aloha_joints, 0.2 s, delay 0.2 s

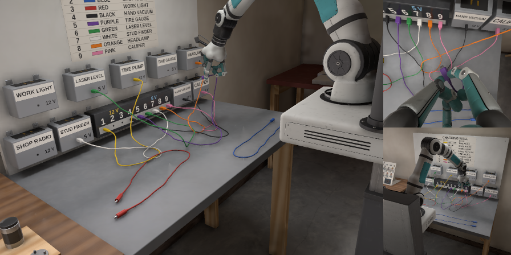R joints 17 23 103 12 29 113, 670 -162 231, 43 -3 -90, -69 -66 -31, 39, tips 0 28 100, 11 -2 145, 16 22 109, -16 22 108, -14 -2 147. Torso joints 752. Base. Camera -159 949 526, 60 -71 -36, -78 -63 -5
[0.301, 0.408, 1.797, 0.211, 0.514, 1.965, 0.25, 0.000, 0.028, 0.100, 0.011, -0.002, 0.145, 0.016, 0.022, 0.109, -0.016, 0.022, 0.108, -0.014, -0.002, 0.147, 0.752, 0.000, 0.000, 0.000]

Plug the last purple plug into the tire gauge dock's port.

[0.309, 0.442, 1.745, 0.355, 0.500, 2.119, 0.25, 0.000, 0.028, 0.100, 0.001, -0.001, 0.140, 0.016, 0.022, 0.109, -0.016, 0.022, 0.108, -0.002, 0.000, 0.141, 0.752, 0.000, 0.000, 0.000]
